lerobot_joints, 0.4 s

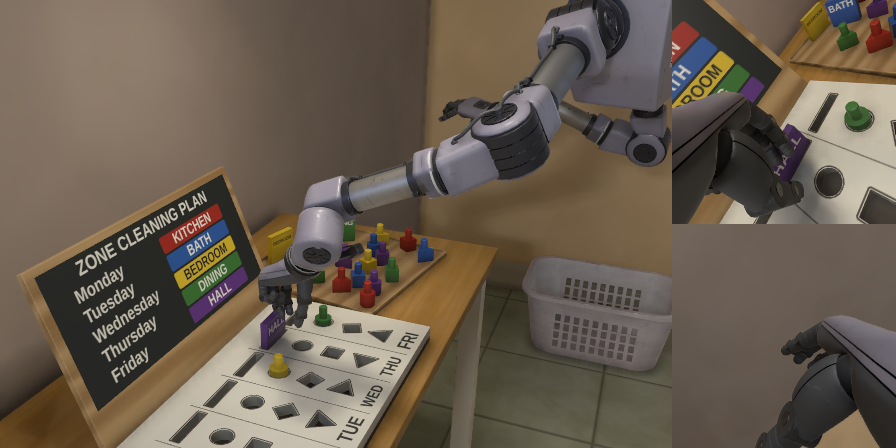R joints -13 18 128 155 49 -160, 482 -303 211, 52 -44 -73, 82 1 57, 96, tips 15 -12 123, 26 105 124, 5 106 125, -16 106 122, -40 102 103. L joints -20 71 78 110 -38 -56, 370 629 99, 3 -1 -100, -93 37 -3, 26, tips 15 -26 124, 22 -67 125, 5 -67 125, -11 -40 66, -27 -38 59. Torso joints 569. Base. Camera -326 1542 745, 51 -77 -38, -83 -55 0
{"right_j1.pos": -13.4, "right_j2.pos": 18.4, "right_j3.pos": 128.3, "right_j4.pos": 155.0, "right_j5.pos": 49.3, "right_j6.pos": -160.3, "right_grip.pos": 100, "right_thumb_x.pos": 15.0, "right_thumb_y.pos": -12.0, "right_thumb_z.pos": 123.1, "right_index_x.pos": 25.9, "right_index_y.pos": 105.4, "right_index_z.pos": 124.4, "right_middle_x.pos": 5.0, "right_middle_y.pos": 106.3, "right_middle_z.pos": 125.3, "right_ring_x.pos": -16.1, "right_ring_y.pos": 106.2, "right_ring_z.pos": 121.7, "right_little_x.pos": -39.7, "right_little_y.pos": 102.0, "right_little_z.pos": 103.2, "left_j1.pos": -19.9, "left_j2.pos": 70.6, "left_j3.pos": 78.1, "left_j4.pos": 109.6, "left_j5.pos": -38.0, "left_j6.pos": -56.1, "left_grip.pos": 27, "left_thumb_x.pos": 14.7, "left_thumb_y.pos": -26.4, "left_thumb_z.pos": 124.4, "left_index_x.pos": 22.3, "left_index_y.pos": -67.1, "left_index_z.pos": 125.0, "left_middle_x.pos": 5.0, "left_middle_y.pos": -66.9, "left_middle_z.pos": 125.3, "left_ring_x.pos": -11.3, "left_ring_y.pos": -39.6, "left_ring_z.pos": 65.9, "left_little_x.pos": -27.0, "left_little_y.pos": -37.6, "left_little_z.pos": 59.2, "t1.pos": 568.9, "forward.pos": 0.0, "left.pos": 0.0, "turn_left.pos": 0.0}

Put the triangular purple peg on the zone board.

{"right_j1.pos": -13.4, "right_j2.pos": 18.5, "right_j3.pos": 128.3, "right_j4.pos": 155.0, "right_j5.pos": 49.3, "right_j6.pos": -160.3, "right_grip.pos": 100, "right_thumb_x.pos": 15.0, "right_thumb_y.pos": -12.0, "right_thumb_z.pos": 123.1, "right_index_x.pos": 25.9, "right_index_y.pos": 105.4, "right_index_z.pos": 124.4, "right_middle_x.pos": 5.0, "right_middle_y.pos": 106.3, "right_middle_z.pos": 125.3, "right_ring_x.pos": -16.1, "right_ring_y.pos": 106.2, "right_ring_z.pos": 121.8, "right_little_x.pos": -39.7, "right_little_y.pos": 102.0, "right_little_z.pos": 103.2, "left_j1.pos": -18.8, "left_j2.pos": 63.2, "left_j3.pos": 94.9, "left_j4.pos": 82.4, "left_j5.pos": -38.7, "left_j6.pos": -32.5, "left_grip.pos": 27, "left_thumb_x.pos": 14.6, "left_thumb_y.pos": -26.5, "left_thumb_z.pos": 124.4, "left_index_x.pos": 22.3, "left_index_y.pos": -67.2, "left_index_z.pos": 125.0, "left_middle_x.pos": 5.0, "left_middle_y.pos": -67.0, "left_middle_z.pos": 125.2, "left_ring_x.pos": -11.5, "left_ring_y.pos": -39.5, "left_ring_z.pos": 66.0, "left_little_x.pos": -27.2, "left_little_y.pos": -38.0, "left_little_z.pos": 59.7, "t1.pos": 568.8, "forward.pos": 0.1, "left.pos": 0.0, "turn_left.pos": 0.0}
